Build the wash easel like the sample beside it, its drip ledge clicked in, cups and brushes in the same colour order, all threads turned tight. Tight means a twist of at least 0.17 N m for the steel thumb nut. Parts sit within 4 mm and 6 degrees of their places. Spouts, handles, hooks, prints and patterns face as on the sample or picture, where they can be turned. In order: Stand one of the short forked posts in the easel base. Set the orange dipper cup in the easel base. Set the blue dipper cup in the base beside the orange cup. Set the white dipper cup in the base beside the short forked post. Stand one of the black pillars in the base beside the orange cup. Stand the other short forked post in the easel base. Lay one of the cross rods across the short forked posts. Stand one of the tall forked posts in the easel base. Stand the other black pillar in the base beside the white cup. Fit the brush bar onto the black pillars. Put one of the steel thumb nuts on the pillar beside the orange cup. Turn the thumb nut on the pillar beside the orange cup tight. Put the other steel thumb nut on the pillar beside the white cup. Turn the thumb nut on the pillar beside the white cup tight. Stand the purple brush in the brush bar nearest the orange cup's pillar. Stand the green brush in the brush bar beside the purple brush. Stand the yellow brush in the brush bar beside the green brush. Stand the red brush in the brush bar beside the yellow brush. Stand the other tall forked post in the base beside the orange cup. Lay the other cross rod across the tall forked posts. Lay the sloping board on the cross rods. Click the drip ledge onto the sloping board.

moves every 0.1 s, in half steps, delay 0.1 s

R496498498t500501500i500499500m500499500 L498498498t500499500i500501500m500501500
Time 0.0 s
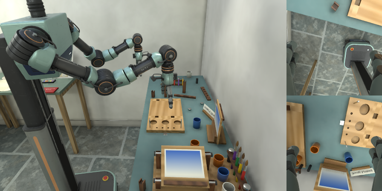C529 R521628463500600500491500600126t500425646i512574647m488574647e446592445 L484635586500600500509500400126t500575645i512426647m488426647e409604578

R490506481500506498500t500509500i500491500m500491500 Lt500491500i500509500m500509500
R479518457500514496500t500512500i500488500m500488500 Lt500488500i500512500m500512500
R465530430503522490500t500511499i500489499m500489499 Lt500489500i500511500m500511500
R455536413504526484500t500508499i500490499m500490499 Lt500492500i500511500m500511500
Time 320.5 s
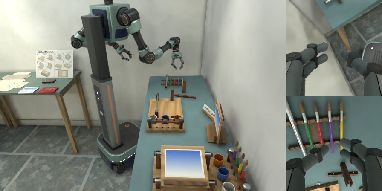C529 R568659651513598488597485482019t500481645i512518647m488518647e499618610 L456648708569570483446534423022t500520646i512481647m488481646e341597691

hold
hold
hold
hold
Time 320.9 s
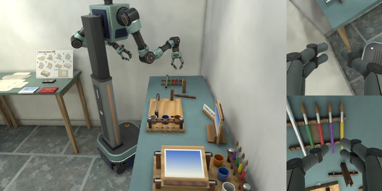C529 R568659652513598488597485482019t500481645i512518647m488518647e499618611 L456648708569570483446534423022t500520646i512481647m488481646e341596691

R498522499
R496550499
R495576496
R497582495
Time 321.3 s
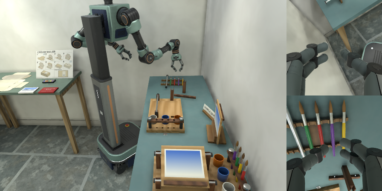C529 R567664651513598487597485482019t500481645i512518647m488518647e498618610 L456648708569570483446534423022t500520646i512481647m488481646e341597691

R499576492
R501556493
R501530496
R501508498
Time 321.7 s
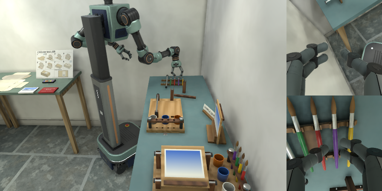C529 R567680650513598488597485482019t500481645i512518647m488518647e497619610 L456648708569570483446534423022t500520646i512481647m488481646e341597691

hold
R498498499
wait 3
R497498500
hold
hold
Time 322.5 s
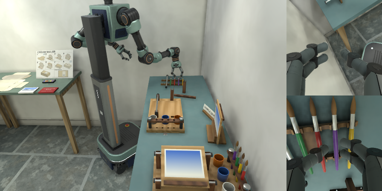C529 R567681651513598488597485482019t500481645i512518647m488518647e497619610 L456648708569570483446534423022t500520646i512481647m488481646e341597691

hold
R504514495
R509530492
R509540492
R508536494
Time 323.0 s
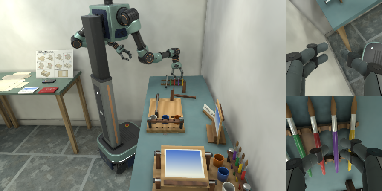C529 R568683650513598488597485482019t500481645i512518647m488518647e497618610 L456648708569570483446534423022t500520646i512481647m488481646e341597691

R504522495
R500506497
hold
hold
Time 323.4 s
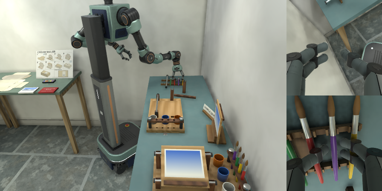C529 R569689649513598488597485482019t500481645i512518647m488518647e499618610 L456648708569570483446534423022t500520646i512481647m488481646e341597691

hold
Rt500505500i500495500m500495500
hold
Rt500505500i500495500m500494500
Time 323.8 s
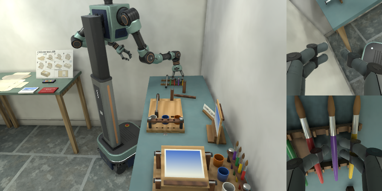C529 R569689649513598488597485482018t500482645i512517647m488517647e499618610 L456648708569570483446534423022t500520646i512481647m488481646e341597691

Rt500505500i500495500m500494500
Rt500505500i500495500m500494500
Rt500501499i500499499m500498499
Rt500508496i500494497m500493496
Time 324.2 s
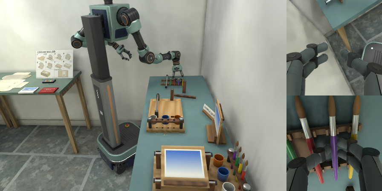C529 R569689649513598488597485482008t500487646i512512647m488512648e499618610 L456648708569570483446534423022t500520646i512481647m488481646e341597691

Rt500516492i500488495m500487494
Rt500521489i500484493m500483492
hold
hold
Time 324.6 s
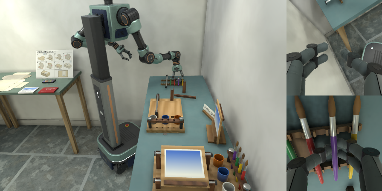C529 R569689649513598488597485482006t500488645i512511646m488511647e499618610 L456648708569570483446534423022t500520646i512481647m488481646e341597691

hold
R498472490496490502500
R495444475490480502500
R489426450486470504500
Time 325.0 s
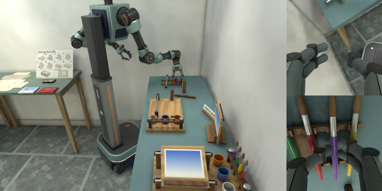C529 R569686648513598487598485487005t500489645i512511646m488511647e498618609 L456648708569570483446534423022t500520646i512481647m488481646e341597691

R481424425481462508500
R479424413475456511500
R478426410471454513500
R480428411471450513500
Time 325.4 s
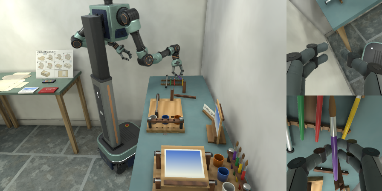C529 R566670633513596476598491516005t500489645i512511646m488511647e496620600 L455648708569570483446534423022t500520646i512481647m488481646e341596691

R480428411474448510500
R478428410479444503500
R475428407481440498500
R475434404478438498500
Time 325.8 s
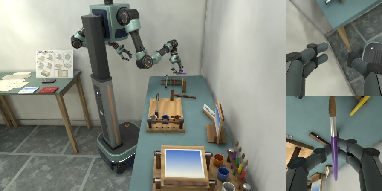C529 R562657617518593467588500548005t500489645i512511646m488511647e494619584 L456648708569570482446534423022t500520646i512481647m488481646e341597691

R476444403472440503500
R476456403467444512500
R478466401462448521500
R477480398460454527500
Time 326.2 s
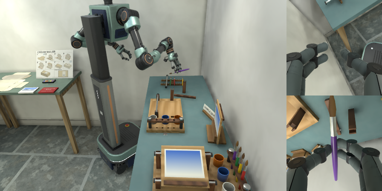C529 R557645595532586460556516581005t500489645i512511646m488511647e494608556 L455648708570570483446534423022t500520646i512481647m488481646e341597691

R477490396457456530500
R476496394458458533500
R476498400456462531500
R481498417458464517500
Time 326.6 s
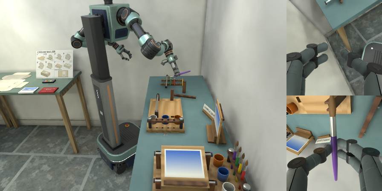C529 R552643573530578446522550584005t500489645i512511646m488511647e504582535 L456648708569570483446534423022t500520646i512481647m488481646e341597691

R484500435462464502500
R484500448467464493500
R483500452469466493500
R481498441461470507500
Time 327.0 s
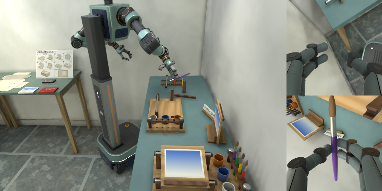C529 R549643560543563436501571571005t500489645i512511646m488511647e503573529 L456648708569570483446534423022t500520646i512481647m488481646e341597691

R482500428451476522500
R482502418445482532500
R482502415445484535500
R484500422451488537500
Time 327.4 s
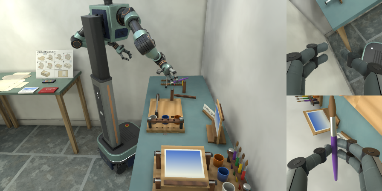C529 R546643545546547425479588542005t500489645i512511646m488511647e496573527 L455648708569570483446534423022t500520646i512481647m488481646e341597691

R485498433461496538500
R489498450472510537500
R493498461482520537500
R494500457484526541500
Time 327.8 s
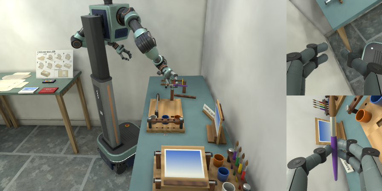C529 R543643532535538414455587520005t500489645i512511646m488511647e497570526 L455648708569570483446535423022t500520646i512481647m488481646e341597691

R493498445483524549500
R488500433481520552500
R484498422480512553500
R477500411477500553500
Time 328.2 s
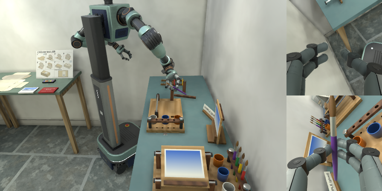C529 R540643519508534406431569519005t500489645i512511646m488511647e505566528 L456648708569570483446534423022t500520646i512481647m488481646e341596691

R475500399476490558500
R472500392479490560500
R474500390482494563500
R477506396483494561500t500518491i500484493m500483492
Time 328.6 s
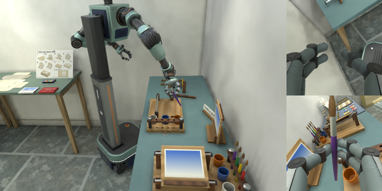C529 R536643501502522402410542508005t500489645i512511646m488511647e504564526 L456648708569570483446534423022t500520646i512481647m488481646e341597691

R478518407486494558500
R484528438489494545500
R492532472494496526500
R497524495495498512500
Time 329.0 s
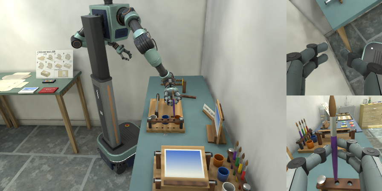C529 R532646482499512401400505502005t500489645i512511646m488511646e495571526 L456648708569570483446534423022t500520646i512481647m488481646e341597691

hold
hold
hold
hold
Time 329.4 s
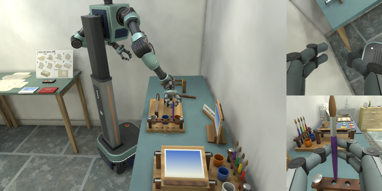C529 R532649481499510400400499501005t500489645i512511646m488511646e491577527 L456648708569570483446534423022t500520646i512481647m488481646e341597691

hold
R500498503
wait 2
R499498504
hold
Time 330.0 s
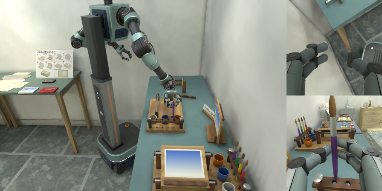C529 R532649481499510400400500501005t500489645i512511646m488511646e491577527 L456648708569570483446534423022t500520646i512481647m488481646e341597691

hold
R504498501502500501500
R508500499
R508502499502500501500
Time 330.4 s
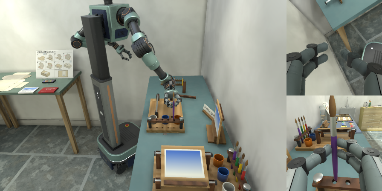C529 R532649481499510401400499501005t500489645i512511646m488511646e491577527 L455648708569570483446534423022t500520646i512481647m488481646e341597691

R502504501
R499504502
R499508502
R499520502
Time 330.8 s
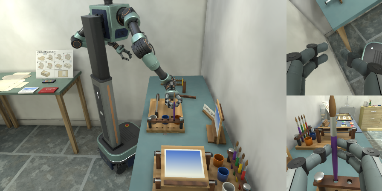C529 R533651481499511401400499501005t500489645i512511646m488511646e491578528 L456648708569570483446534423022t500520646i512481647m488481646e341597691

R499534502
R499542502
R502546501
R499548502
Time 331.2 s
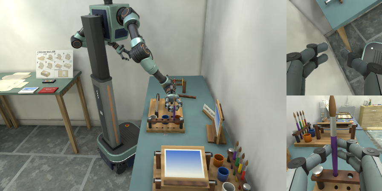C529 R533658481499511401400499501005t500489645i512511646m488511646e488586532 L455648708569570483446534423022t500520646i512481647m488481646e341597691

R499548502
R499542502
R500536503
R499522502
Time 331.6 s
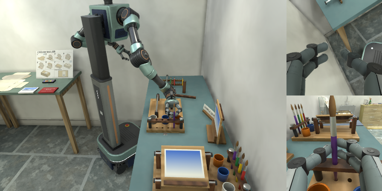C529 R533668481499511401400499501005t500489645i512511646m488511646e486597540 L456648708569570483446534423022t500520646i512481647m488481646e341597691

R499508502
hold
hold
Rt500514494i500488494m500487494
Rt500505498i500496498m500495498
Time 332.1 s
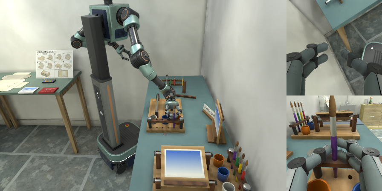C529 R533670481499511401400499501005t500488645i512511646m488511646e487599543 L455648708569570483446534423022t500520646i512481647m488481646e341597691

Rt500499500i500501500m500501500
Rt500498500i500502500m500502500
Rt500497500i500503500m500503500
Rt500496500i500504500m500504500
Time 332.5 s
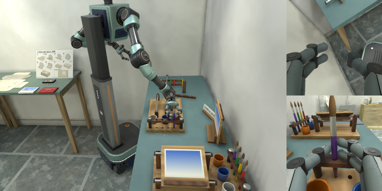C529 R533670481499511401400499501010t500486645i512513646m488513647e487599543 L456648708569570483446534423022t500520646i512481647m488481646e341597691

Rt500496500i500504500m500504500
hold
Rt500498500i500502500m500502500
hold
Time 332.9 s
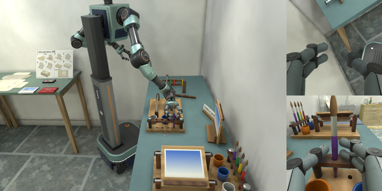C529 R533670481499511401400499501018t500482645i512517646m488517647e487599543 L456648708569570483446534423022t500520646i512481647m488481646e341597691

R500498503
R500496513
R500494526
R499494530
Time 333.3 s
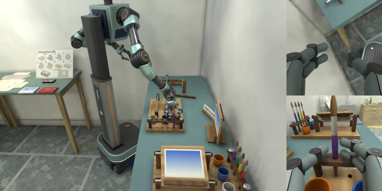C529 R533669483499511401400499501020t500481645i512518646m488518647e487599543 L456648708569570483446534423022t500520646i512481647m488481646e341597691

R498496527
R499496517
hold
hold
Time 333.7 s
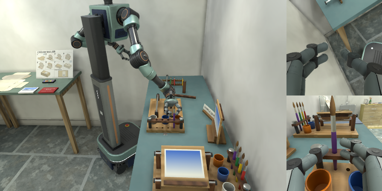C529 R533669487499511401400499501020t500481645i512518646m488518647e485599542 L455648708569570483446534423022t500520646i512481647m488481646e341597691

hold
hold
hold
R502480520503500487500
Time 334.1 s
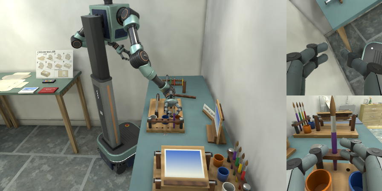C529 R533669487499511401400499501020t500481645i512518646m488518647e485599542 L456648708569570483446534423022t500520646i512481647m488481646e341597691

R504462542509502471500
R507446568514506455500
R508444584517508444500
R508450600520510438500
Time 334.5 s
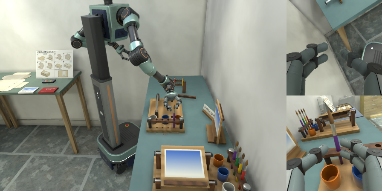C529 R534661497500518402402521504020t500481645i512518646m488518647e485592536 L455648708569570483446535423022t500520646i512481647m488481646e341597691

R509460609524514437500
R509476609527514439500
R511486610530514442500
R509494609534516443500
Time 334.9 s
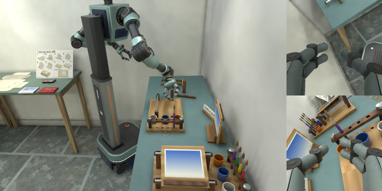C529 R536655516503532405418555516020t500481645i512518646m488518647e490584531 L456648708569570483446534423022t500520646i512481647m488481646e341597691

R511494610538516441500
R511496610540518442500
R511496613541522443500
R509496609540526448500
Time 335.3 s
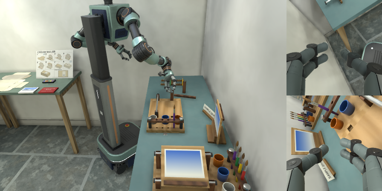C529 R538655541512556418453576545020t500481645i512518646m488518647e491585532 L456648708569570483446534423022t500520646i512481647m488481646e341597691

R508496610542530449500
R509496609542532452500
R509498609542534455500
R509498609541538456500
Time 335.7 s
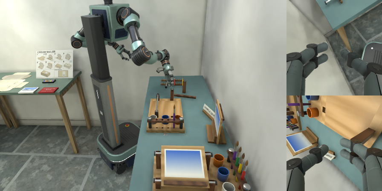C529 R540655561518571432487571570020t500481645i512518646m488518647e489592537 L456648708569570483446534423022t500520646i512481647m488481646e341597691

R509498611541540459500
R509496611542544462500
R509498611541546466500
R512498608540548471500
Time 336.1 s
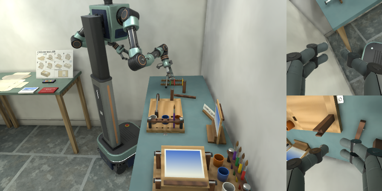C529 R543654587524584451533541585020t500481645i512518646m488518647e482607551 L455648708569570483446534423022t500520646i512481647m488481646e341597691

R512498608539548475500
R512498608538550479500
R509500609535552482500
R511500610531554487500
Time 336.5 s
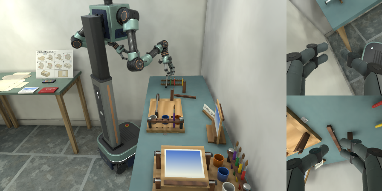C529 R545654610524591466566511574020t500481645i512518646m488518647e477619572 L455648708569570483446534423022t500520646i512481647m488481646e341597691

R511500610532554490500
R512508608528556494500
R512520605527558499500
R511540600530562499500
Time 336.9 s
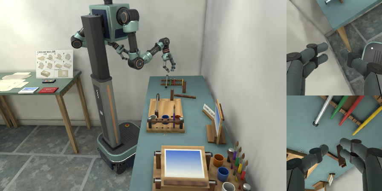C529 R547656633518596477590494543020t500481645i512518646m488518647e477623596 L455648708569570483446534423022t500520646i512481647m488481646e341597691

R508558587532562493500
R507578570530558491500
R505586553526550493500
R506582534522540495500
